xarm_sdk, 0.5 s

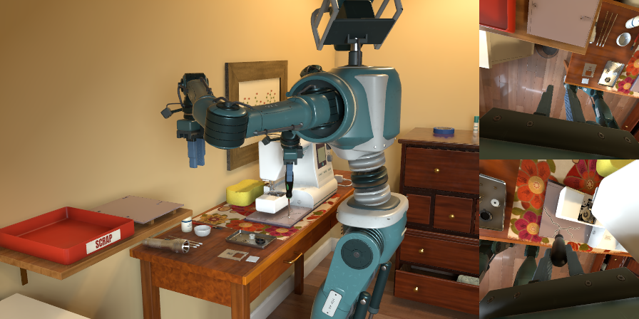R 310 -174 953, 12 -23 -96, 44 -86 26, 25. L 357 329 1098, 0 0 -100, -1 -100 0, 23. Base. Camera -393 1389 1382, 49 -85 -21, -87 -50 -2
right.set_servo_cartesian([310.1, -174.3, 952.6, 164.7, 0.0, 27.2])
right.set_gripper_position(195)
left.set_servo_cartesian([357.0, 328.5, 1098.2, -179.9, -0.2, -0.4])
left.set_gripper_position(180)
base.move(0.0, 0.0, 0.0)

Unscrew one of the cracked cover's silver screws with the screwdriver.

right.set_servo_cartesian([309.4, -176.1, 952.3, 172.7, -13.5, -35.0])
right.set_gripper_position(2)
left.set_servo_cartesian([356.6, 328.3, 1098.0, -179.9, -0.1, -0.4])
base.move(-0.1, 0.0, 0.0)
